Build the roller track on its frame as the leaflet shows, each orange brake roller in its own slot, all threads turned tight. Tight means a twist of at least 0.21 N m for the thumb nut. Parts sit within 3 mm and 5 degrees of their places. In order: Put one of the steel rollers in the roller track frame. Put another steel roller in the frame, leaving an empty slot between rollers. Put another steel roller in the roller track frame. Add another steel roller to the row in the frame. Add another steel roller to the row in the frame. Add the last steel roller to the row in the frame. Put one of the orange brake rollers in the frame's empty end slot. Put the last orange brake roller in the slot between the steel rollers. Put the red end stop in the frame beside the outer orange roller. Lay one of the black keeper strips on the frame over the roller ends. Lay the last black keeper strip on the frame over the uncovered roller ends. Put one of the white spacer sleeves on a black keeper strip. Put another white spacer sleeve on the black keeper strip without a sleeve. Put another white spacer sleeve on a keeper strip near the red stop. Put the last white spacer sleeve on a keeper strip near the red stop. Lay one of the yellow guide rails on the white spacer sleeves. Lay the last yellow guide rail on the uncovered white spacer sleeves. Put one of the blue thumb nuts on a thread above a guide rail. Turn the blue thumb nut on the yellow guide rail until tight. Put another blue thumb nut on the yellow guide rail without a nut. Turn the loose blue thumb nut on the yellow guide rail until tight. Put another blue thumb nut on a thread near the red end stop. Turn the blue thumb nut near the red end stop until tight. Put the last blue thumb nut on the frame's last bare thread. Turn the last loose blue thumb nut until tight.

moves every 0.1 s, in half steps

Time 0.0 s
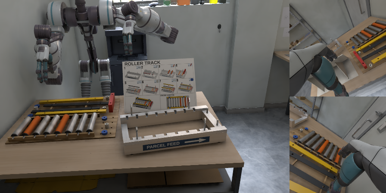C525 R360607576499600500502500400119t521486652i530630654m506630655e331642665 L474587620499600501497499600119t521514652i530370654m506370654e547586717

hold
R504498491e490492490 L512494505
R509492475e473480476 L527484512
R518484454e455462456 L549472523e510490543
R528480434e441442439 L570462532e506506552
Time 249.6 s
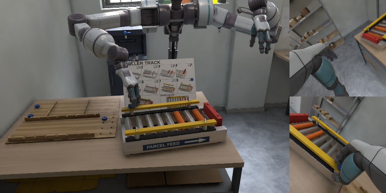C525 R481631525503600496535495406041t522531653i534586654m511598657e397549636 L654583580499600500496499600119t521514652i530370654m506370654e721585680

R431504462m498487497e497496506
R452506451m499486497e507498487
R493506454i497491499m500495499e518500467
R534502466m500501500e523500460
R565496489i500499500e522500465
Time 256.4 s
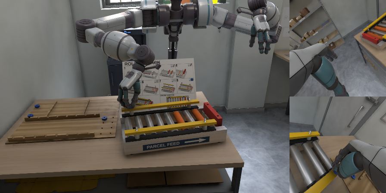C525 R481631519498600495422495437000t538559646i533575653m509576653e416554611 L653583579499600501496499600119t521514652i530370654m506370654e721585680

R504500511503498501500t487466508i500512501m500511501
Rt485465507m500509501
Rt483477502m500503500
Rt493497500
Rt499506499
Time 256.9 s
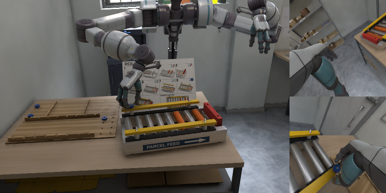C525 R481631520498600496423496436042t518523653i533586655m509586654e416554611 L653583580499600501496499600119t521514652i530370654m506370654e721585680

R503502501500494500500t503509500
R501500502500486500500
R498500501500476500500
R498500501500468500500
R498500501500464500500e473490531
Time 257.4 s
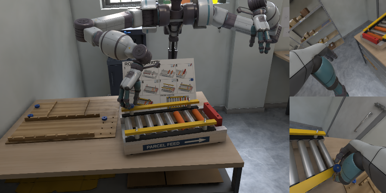C525 R481631520498600496437495423035t521530653i533586655m509586654e412554615 L653583580499600501496499600119t521514652i530370654m506370654e721585680

R498500501499462498500
R500498500499462498500
R498502501499462498500
R500500500499462498500
R498500501499462498500e476490531
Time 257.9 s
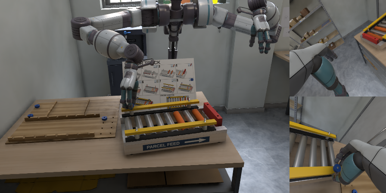C525 R481631520499600495467495406035t521530653i533586655m509586654e406553623 L653583580499600500496499600119t521514652i530370654m506370654e721585680

R498500501499462498500
R497498499499462498500
R500498500501462497500
R500498500501462497500
R499500498499462498500
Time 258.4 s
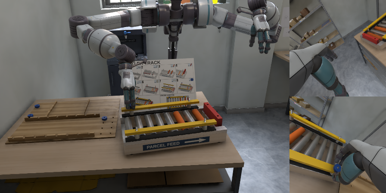C525 R481631521501600496502496400035t521530653i533586655m509586654e401551629 L653583580499600500496499600119t521514652i530370654m506370654e721585680

R497500499499464498500
R497500499501464497500e492488511
R500498500501466497500
R499498498499472498500
R500498500499480498500
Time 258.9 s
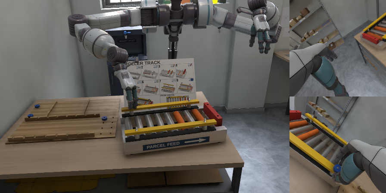C525 R481631521502600496531496405035t521530653i533586655m509586654e399549632 L653583580499600501496499600119t521514652i530370654m506370654e721585680

hold
hold
hold
R499502498
R499502498500498500500t501502500i500499500m500499500
R499502498t501505500i500495500m500496500
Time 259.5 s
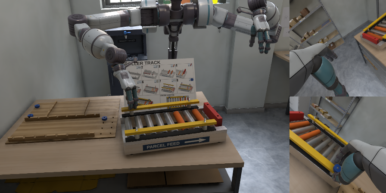C525 R481631520503600496534496406035t521531653i533586655m509586654e399549633 L653583580499600501496499600119t521514652i530370654m506370654e721585680

hold
Rt500505500i500495500m500496500
Rt500504500i500495500m500496500
Rt500499500i500495500m500496500
R500500500i501500500m500496501
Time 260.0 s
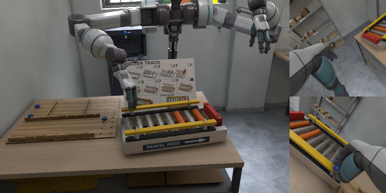C525 R481631520503600496534496406024t521534654i534579655m509579655e399549633 L653583580499600501496499600119t521514652i530370654m506370654e721585680

Rm500496500
Rt501514497i499493498m500496498
Rt502525493i498488497m500492496
R501500502500502500500t501518495i499491498m500494497
R500500500500506500500t502519494i499491497m499492496
R500500500500512500500t502522493i498489496m499490496
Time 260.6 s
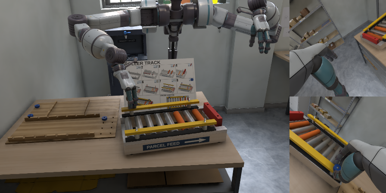C525 R481631521503600496532496405020t521538653i534577655m509578654e399549633 L653583580499600501496499600119t521514652i530370654m506370654e721585680

R500500500500520500500t502523492i498488496
R500500500500526500500m500490496
R500500500500530500500t504525492i498488496m500489495
R500500500500532500500t506528490i497487495m499486494e508500486
R499500498501532502500t508531489i497485495m499484493
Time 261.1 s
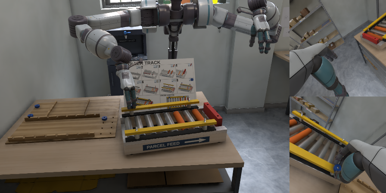C525 R481631521503600496509495401019t517538652i534576654m509579654e400551631 L653583580499600501496499600119t521514652i530370654m506370654e721585680

R499498498501530502500t510533488m499483493
R499498498500524500500
R497500499500516500500t512533488
R497500499501510502500
Rt514533488
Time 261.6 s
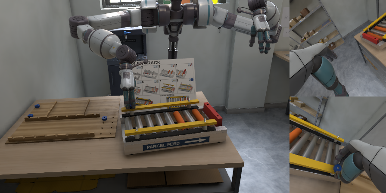C525 R481631520502600496491496400018t515539652i535575654m510579654e402551629 L653583580499600501496499600119t521514652i530370654m506370654e721585680

hold
Rt515533487i496486494m498483492
Rt512525492i497489496m499487495
Rt504509498i499496499m500496498
Rt500499500i500500501m501501500
Ri500501500
Rt501499500m500501500
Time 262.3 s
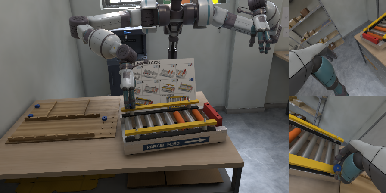C525 R481631520501600496491496401021t514536653i536576655m509580654e402551628 L653583580499600501496499600119t521514652i530370654m506370654e721585680

Ri499501499m500501500
Rt501498500i499502500m500503500
Rt502494500i499508500m500506500
Rt505491500i499510500m500507500
Rt505495500i499508500m500504500
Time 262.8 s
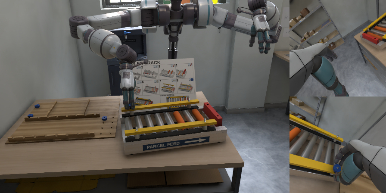C525 R481631520501600496490496401034t517530653i535584654m509586654e402551628 L653583580499600501496499600119t521514652i530370654m506370654e721585680

Ri499503500m500501500
Ri499500500
R500496500t501501501
R500482500i500499500
R496468502m500499500
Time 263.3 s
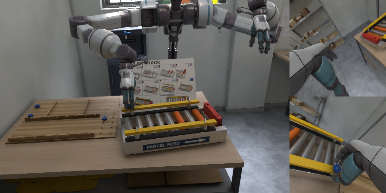C525 R481630520501600496490496401038t521529653i533587654m509587654e402551628 L653583580499600501496499600119t521514652i530370654m506370654e721585680

R479460512500498500500t501502500
R455462522502494499500t501506499i500498500m500497500
R429476532502492499500t500501500i500499500m500499500e463486566
R409492539502492499500t500499500e459490579
R401500543504492498500e458496589
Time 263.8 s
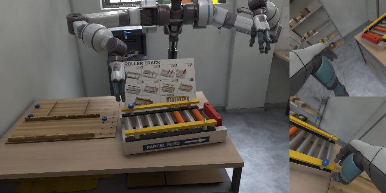C525 R467622527501600496495497400033t521532653i534586654m509585654e394548642 L653583580499600500496500600119t521514652i530370654m506370654e721585680

R402504545504490500500e463500586
R404504541504490500500
R412512539504492500500
R436532529502494499500
R461552517
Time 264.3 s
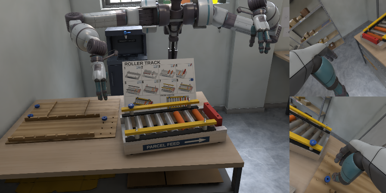C525 R444626537502600499503499400035t521530653i534586654m509585654e387549662 L653583580499600500496500600119t521514652i530370654m506370654e721585680

R483564507501498502500
R496562500
R501562497
R500560500
R499554503
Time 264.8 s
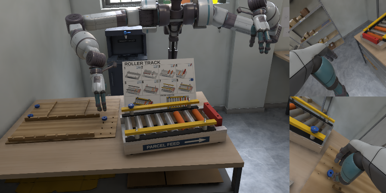C525 R442642538501600500505500400035t521530653i534586654m509585654e387552660 L653583580499600501496499600119t521514652i530370654m506370654e721585680

R498542501e504502486
R500526500
hold
hold
hold
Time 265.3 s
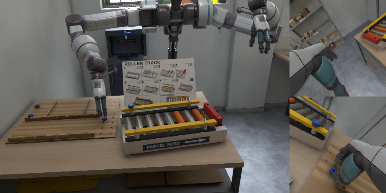C525 R442648538501600500504500400035t521530653i534586654m509585654e388552658 L653583580499600501496499600119t521514652i530370654m506370654e721585680

R498514501
R498526501
R500532500501500497500
R501528497
R500524500
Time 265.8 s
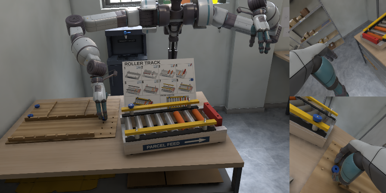C525 R442654538502600500504500400035t521530653i534586654m509585654e388554657 L653583580499600501496499600119t521514652i530370654m506370654e721585680

R500520500
R500512500
hold
hold
Rt500502500i500499500m500498500
Rt500505500i500496500m500495500
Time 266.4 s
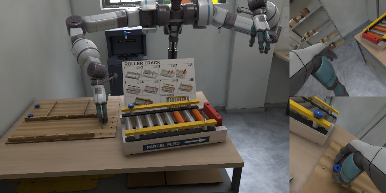C525 R442657538502600500504500400034t521531653i534585654m509585654e389555656 L653583580499600501496499600119t521514652i530370654m506370654e721585680

hold
Rt500504500i500496500m500495500
Rt500504500i500496500m500495500
Rt500499500i500496500m499500500
Ri500496500m500501500
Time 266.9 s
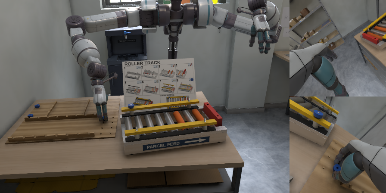C525 R442657538502600500504500400025t521535654i534580655m509580655e389555656 L653583580499600501496499600119t521514652i530370654m506370654e721585680

Rt500504499i499500500m500497499
Rt501510498i499499499m500495498
Rt501508499i499498499
R498496501t500508499i500496499
R500480500t500508498m500496499
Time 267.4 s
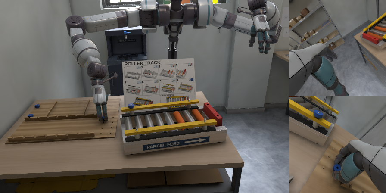C525 R442657538502600500504500400023t522536653i533580654m509579654e389554656 L653583580499600501496499600119t521514652i530370654m506370654e721585680

R500460500
R500430500m500495499
R500406500
R502390499t501509498i499496499
R505390493501498502500t501510498i499495499m499494498e497476511
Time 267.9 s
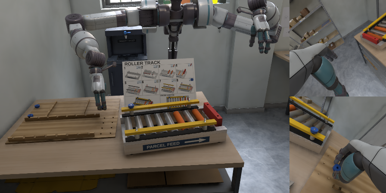C525 R442637538502600500504500400022t521536653i534579654m509579655e387551662 L653583580499600501496499600119t521514652i530370654m506370654e721585680

R524410469501490502500t501511497
R541434438500482500500
R557468416502476499500
R562488404502472499500i499495498e540490398
R565498403500472500500
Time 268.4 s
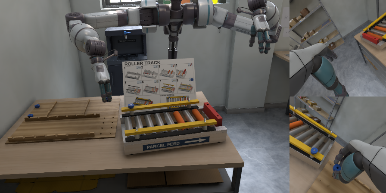C525 R453623522502600501521501402021t521537653i534579655m508578655e392547646 L653583580499600501496499600119t521514652i530370654m506370654e721585680

R564496405498472501500
R565496407498472501500
R564496405497472499500e563502403
R564498405497472499500
R564498405498472501500
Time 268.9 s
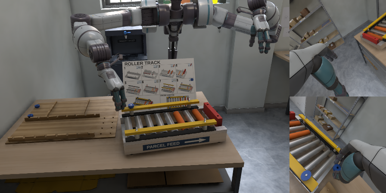C525 R470622497501600501546501411021t521537653i533579654m508578655e408548620 L653583580500600500496500600119t521514652i530370654m506370654e721584680

R564500405498472501500
R564496405498472501500e592520410
R562496409498474501500e602520412
R558500415498476501500t500510498e606522419
R542514440498482501500e583522443
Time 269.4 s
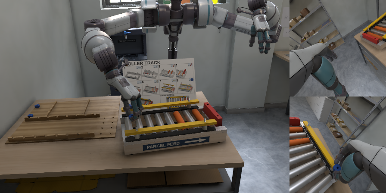C525 R486621472501600502567501426021t521537653i533579654m508578655e434554595 L653583580500600501496499600119t521514652i530370654m506370654e721584680

R524528469498490501500e550522470
R505520488
hold
hold
hold
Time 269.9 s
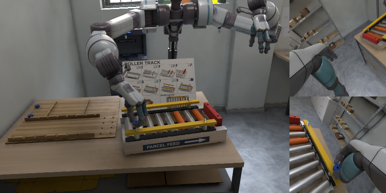C525 R489625468501600502570501429022t521537653i533579654m508578655e441557591 L653583580499600501496499600119t521514652i530370654m506370654e721585680

R501504497498500501500
R500508496
R500510496
R499508498
R500510500
